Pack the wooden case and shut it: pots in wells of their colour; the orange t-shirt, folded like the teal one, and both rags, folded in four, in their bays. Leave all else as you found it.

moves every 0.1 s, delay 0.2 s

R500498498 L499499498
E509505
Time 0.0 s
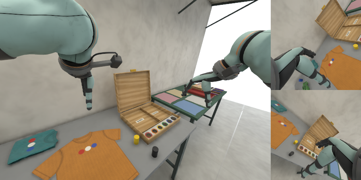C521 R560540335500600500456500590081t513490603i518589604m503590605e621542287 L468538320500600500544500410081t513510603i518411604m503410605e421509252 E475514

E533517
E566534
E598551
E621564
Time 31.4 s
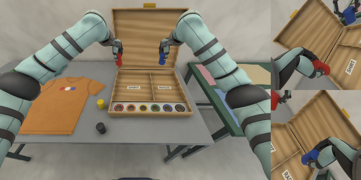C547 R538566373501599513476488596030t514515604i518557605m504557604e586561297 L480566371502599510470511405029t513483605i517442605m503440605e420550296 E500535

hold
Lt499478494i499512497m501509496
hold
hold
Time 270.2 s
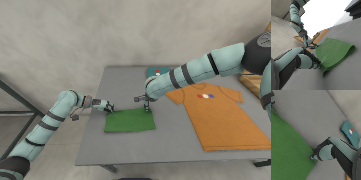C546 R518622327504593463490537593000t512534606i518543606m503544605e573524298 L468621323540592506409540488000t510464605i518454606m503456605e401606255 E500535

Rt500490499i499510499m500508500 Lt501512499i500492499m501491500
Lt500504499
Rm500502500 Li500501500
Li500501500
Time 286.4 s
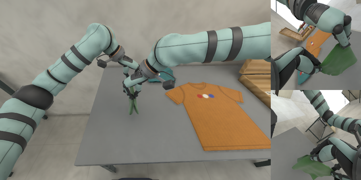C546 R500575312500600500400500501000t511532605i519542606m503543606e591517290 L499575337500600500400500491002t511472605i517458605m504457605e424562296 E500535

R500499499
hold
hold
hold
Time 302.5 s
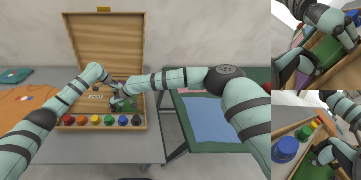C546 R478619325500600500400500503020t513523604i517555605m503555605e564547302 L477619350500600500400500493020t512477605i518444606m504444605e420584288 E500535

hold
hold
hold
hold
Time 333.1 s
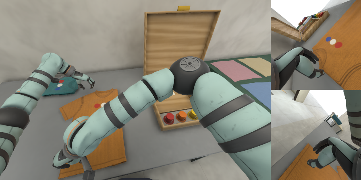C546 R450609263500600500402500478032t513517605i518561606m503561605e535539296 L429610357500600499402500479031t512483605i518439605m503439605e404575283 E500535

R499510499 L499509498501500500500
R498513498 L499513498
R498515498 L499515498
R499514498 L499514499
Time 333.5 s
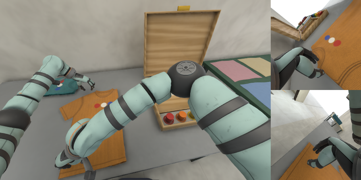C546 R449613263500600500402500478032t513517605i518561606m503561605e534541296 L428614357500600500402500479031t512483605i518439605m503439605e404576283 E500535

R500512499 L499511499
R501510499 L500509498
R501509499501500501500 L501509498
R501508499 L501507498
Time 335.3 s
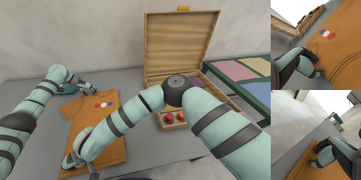C546 R448624263499600500402499478032t513517605i518561606m503561605e532551296 L428625357500600500402500479031t512483605i518440605m503439605e406581282 E500535

L501501498
Rt500501500
Lt501499500
Li500499501
hold
Rt500505500i500495500m500495500 L501501499t501495500i500503500m500504500
R502500499i500494500 L502501499i500505500
R503500500t500505500i500494500m500495500 L503501499t500495500i500506500m500505500
R503500500t500505500i500494500m500495500 L503500499t500495500m500504500
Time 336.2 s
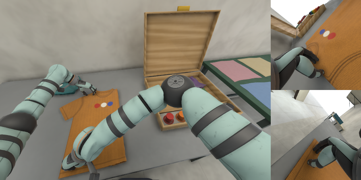C546 R448625263499600500402499478030t513518605i518561606m503560605e532551296 L428625357500600500402501479030t513482605i518440605m503440605e406581283 E500535

R503501500t500505500i500494500m500495500 L503500499i500505500m500504500
R503501500i500494500m500495500 L503500499t500496500i500506500m500504500
R503501500t500505500i500494500m500495500 L503500499t500495500i500506500m500504500
R503501500t500505500i500493500m500495500 L503500499i500506500m500504500
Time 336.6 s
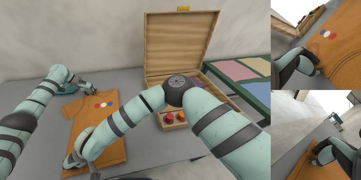C546 R449625263499600500402499478019t513523605i518554606m503555605e533551297 L428625357500600500402501479020t513477605i518445606m503445605e407581283 E500535

R504501500t500505500i500493500m500495500 L503500499t499495500i500506500m500504500
R504501500t500506500i500493499m500495500 Lt499495500i500506500m500505500
R504501500t500506500i500492498m500495500 L502501499t499495499i500507499m500505500
Rt500506500i500493498m500494500 L503501499t500494499i500507498m500505500
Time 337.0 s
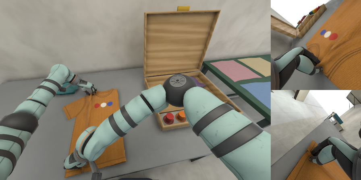C546 R450625264499600500402499478007t512528605i518547606m503548605e534551297 L430625358500600500402501479009t513472605i518452606m503450605e407581283 E500535

R503501500t500507499m500494499 L502500499t500494500i500507498m500505500
Rt501502499i499497499m500493499 L501500499t500499500i500504499m500505500
Rt501508498i499494498m500497498 L501500499i500501500m500506500
Rt502512496i498491497m501496498 Lm500506500
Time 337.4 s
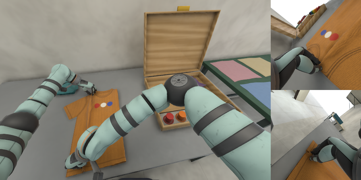C546 R451624264499600500402499478001t512530606i519544606m503544606e535551297 L431625358500600500402500479002t513470605i518457606m503455606e408581283 E500535

R501501500t502517495i499489496m501496497 Lt500492498i499504499m500501499
Lt501487497i499507498m500501498
Lt501483495i499509496m501502497
Rt502517495i497490496 Lt501483495
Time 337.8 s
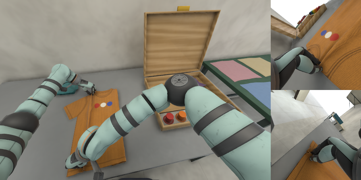C546 R451624264499600500402499478000t512530606i518543606m503543606e535551297 L431624358500600500402500479002t513472606i518457606m503459606e408581283 E500535

Lm501505498
Rm500495498
R501499500 L501499498
R502497500 L501497498
R503495500 L502494499i499509496
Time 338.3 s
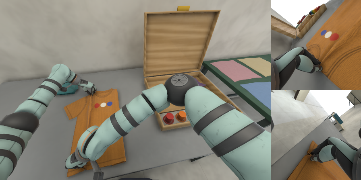C546 R451625264499600500402499478000t510531606i518541605m503543606e535551297 L431625358500600500402500479001t513470606i518458605m504457606e408581283 E500535

R503492499m501494497 L503491499
R504490499500501499500 L504489498500500501500t501482494m500506497
R505489499 L504489498
R506489500 L506488499
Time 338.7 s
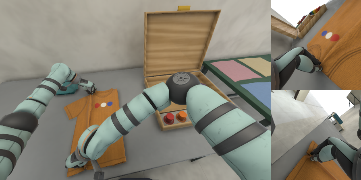C546 R452623264499600500402499478000t510531606i518541605m503543606e536549297 L431623358500600500402500479000t513471606i519459605m504457606e407581283 E500535

R508488500 L508488500
R510487500 L510487501
R511487501 L511486501
R512487501 L512486501
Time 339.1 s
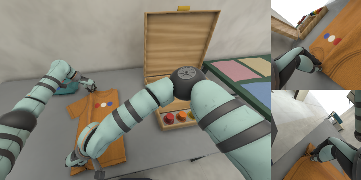C546 R454618264500600500402500479000t510531606i518541605m503543606e538545298 L433618358499600500402499479000t512471606i519460605m504457606e407579283 E500535

R512487500 L512486501
R512487501 L512486501
R512486501 L512485501
R513486501 L513485501
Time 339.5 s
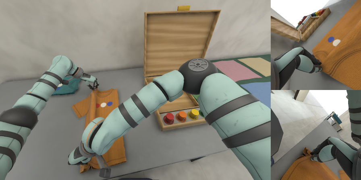C546 R459613265500600500402500479000t510531606i518541605m503543606e542541299 L438613359499600500402499479000t512471606i519460605m504457606e408577285 E500535

R514486501 L514485501
R514485501 L514485501
R515485501 L515485502
R516485501 L516484502
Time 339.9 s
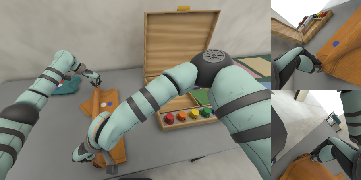C546 R464607266500600500402500479000t510531606i518541605m503543606e548535300 L444607360499600500402499479000t512471606i519460605m504457606e410575287 E500535

R516484502 L516484502
R516484502 L516483501
R516485501 L515484501
R515485501 L515484502
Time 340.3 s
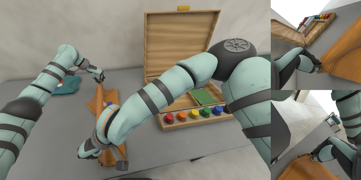C546 R470600268500600500402500479000t510531606i518541605m503543606e556529300 L450601362499600500402499479000t512471606i519460605m504457606e413571290 E500535

R515484501 L516484502
R516484501 L516484501
R516485501 L516483501
R515485502 L516484502
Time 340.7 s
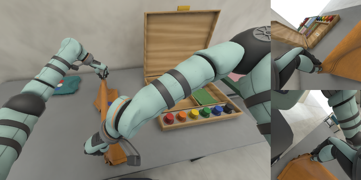C546 R477594269500600500402500479000t510531606i518541605m503543606e563524298 L456594363499600500402499479000t512471606i519460605m504457606e416568292 E500535

R515485502 L515484502
R515486501 L515485501
R513487500 L513486501
R511488501 L511488501
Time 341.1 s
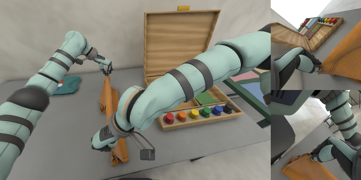C546 R483588271500600500402500479000t510531606i518541605m503543606e572520296 L463588365499600500402499479000t512471606i519460605m504457606e421563295 E500535

R508491500 L509490500
R505494499 L505493499
R502497499
hold
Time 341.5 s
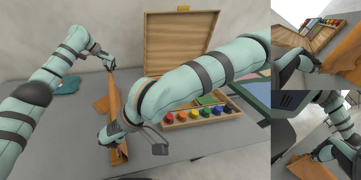C546 R488583271500600500402500479000t510531606i518541605m503543606e578518294 L468583366499600500402499479000t512471606i519460605m504457606e424560297 E500535

hold
hold
hold
hold
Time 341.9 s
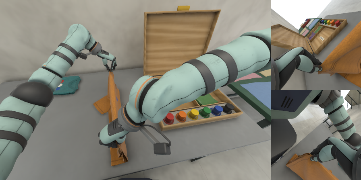C546 R489582272500600500402500479000t510531606i518541605m503543606e579517294 L468583366499600500402499479000t512471606i519460605m504457606e425560297 E500535

hold
hold
hold
hold
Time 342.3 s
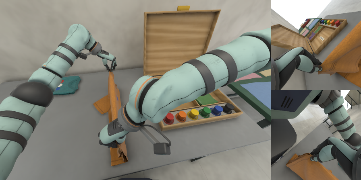C546 R489582272500600500402500479000t510531606i518541605m503543606e579517294 L468583366499600500402499479000t512471606i519460605m504457606e425560297 E500535

hold
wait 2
Re501509503
Re504519507
Re505528509
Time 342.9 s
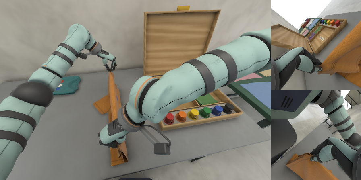C546 R489582272500600500402501479000t510531606i518541605m503543606e579517294 L468583366499600500402499479000t512471606i519460605m504457606e425560297 E500535

Re505534510 L501498499
R502498499e505525506 L503497499
R504498499e506514502 L505497499
R506497499e509508500 L506495499
